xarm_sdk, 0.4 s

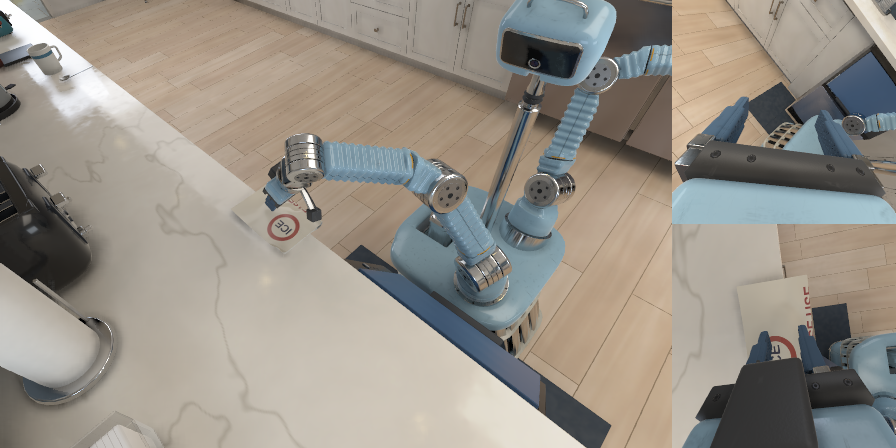R -331 -537 973, -56 -2 -83, -4 100 0, 40. L 381 294 964, 35 -73 -59, -74 -60 30, 94. Camera 224 -837 1591, -49 41 -76, 71 70 -8
right.set_servo_cartesian([-330.7, -536.8, 973.4, 179.8, -34.1, -177.9])
right.set_gripper_position(362)
left.set_servo_cartesian([381.1, 294.0, 963.8, 153.3, -48.5, -30.6])
left.set_gripper_position(850)

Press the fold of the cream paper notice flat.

right.set_servo_cartesian([-350.4, -531.5, 970.1, 179.9, -34.7, -178.4])
left.set_servo_cartesian([381.4, 294.0, 963.7, 153.3, -48.4, -30.6])
